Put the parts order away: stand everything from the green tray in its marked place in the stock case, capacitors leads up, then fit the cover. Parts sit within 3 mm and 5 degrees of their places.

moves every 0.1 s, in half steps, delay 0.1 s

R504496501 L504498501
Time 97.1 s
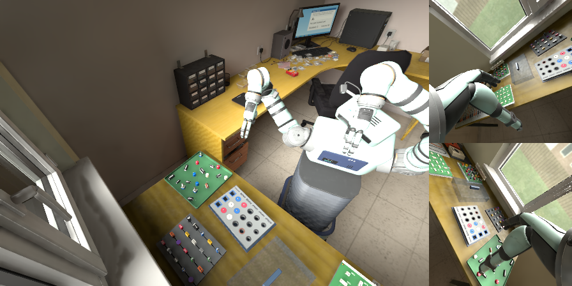C545 R532638406500600500454500411080t513490603i518589604m503590605e562635485 L604618363500600500546500589081t513510603i518411604m503410605e675609357

Rm500499500
Ri498500500m500484499
Ri496500500m500463488
Ri496500500m501453468
Ri497500500m502464463
Rm501483472
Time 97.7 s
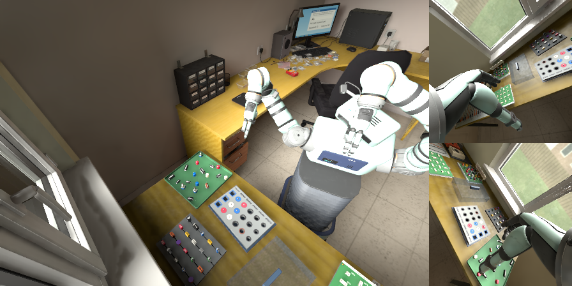C545 R532638406500600500454500411065t513490603i514589604m504546585e562635485 L605618363500600500546500589081t513510603i518411604m503410605e675609357

hold
Rm500498494
Rm500500496
R503494503 L503494503
R503486503e499488502 L505486504e502490504
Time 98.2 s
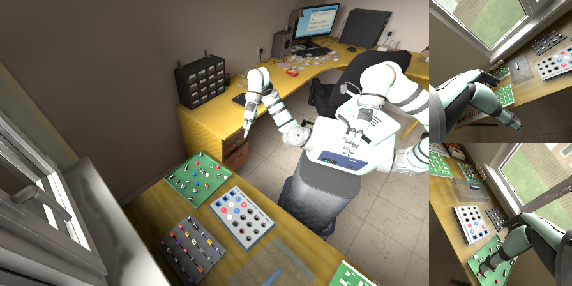C545 R532638406500600500454500411060t513489603i513589604m505536563e562635485 L605618363500600500546500589081t513510603i518411604m503410605e675609357

R505478504499500502500e502476504 L506478505499500502500e508476509
R506470505e501466508 L508470507e511464512
R506464505e498460509 L506464505e511458515
R505458504e496450507 L505458504e511452515
R503454503e496446507 L503454503e510450516
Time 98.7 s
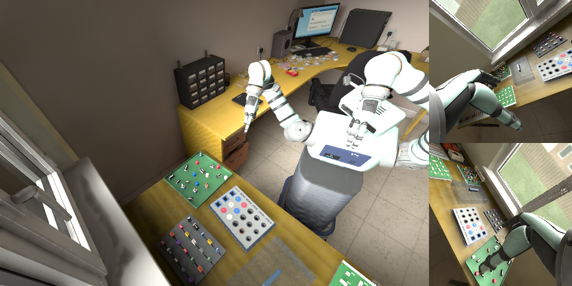C545 R533630407500600499454499411061t513489603i513589604m505537562e563627487 L605610365499600500546501589081t513510603i518411604m503410605e678601361

R502448501499500502500e496444505 L503448500499500502500e507448519
R503448500e495446503 L503448500e506450518
R504450501e495450503 L503452500e504454514
R503456500e495452503 L504456501e504456511
R503458500e495454503 L504460501e504456511
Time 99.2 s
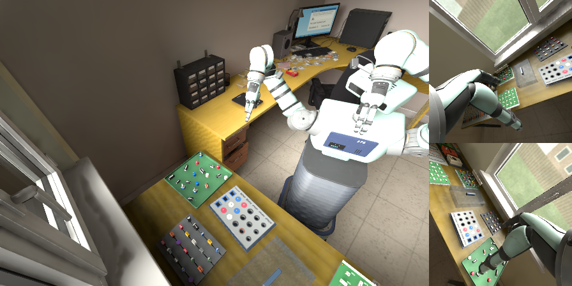C545 R533617408499600499454499411061t513489603i513589604m505537562e563612489 L605597365499600499546501589081t513510603i518411604m503410605e681587366

R503462500e493456505 L503462500e503458508
R504460501e493456505 L503460500e502458510
R504456501e495454503 L504456501e501458511
R502458501e496454502 L504458501e501460508
R502456501e496454502 L503458500e499460510
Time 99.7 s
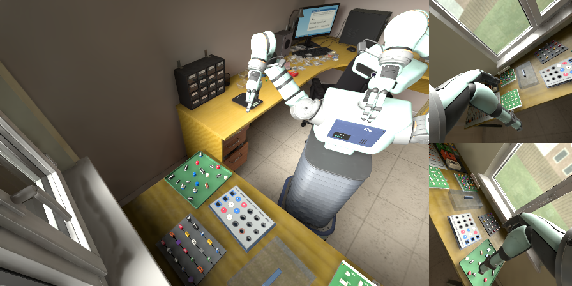C545 R533606408499600499454499411061t513489603i513589604m505537562e562599490 L605586365499600499546501589081t513510603i518411604m503410605e683575369

R503456500e496456502 L503458500e499460510
R503460500e496458502 L503460500e499460510
R503462500e496458502 L503462500500500500500e499462510
R503460500e496458502 L503462500e499462507
R503456500e499456502 L503458500e499460510
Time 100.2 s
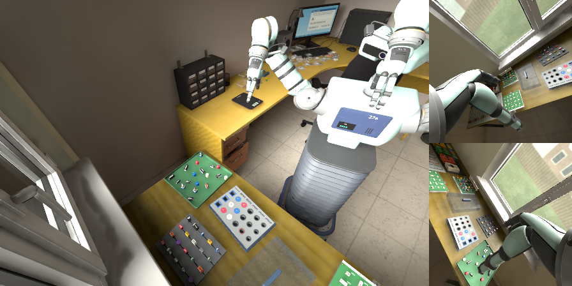C545 R533596407499600499454499411061t513489603i513589604m505537562e562587491 L605575365499600499546501589081t513510603i518411604m503410605e684563372

R503456500e499454502 L504456501e499460510
R504456501500500500500e502454501 L506456500e498462509
R504458501e502456501 L504460498e498464509
R503462500e500458500 L503464500500500500500e496464507
R501460498e500456500 L503460500e496464507
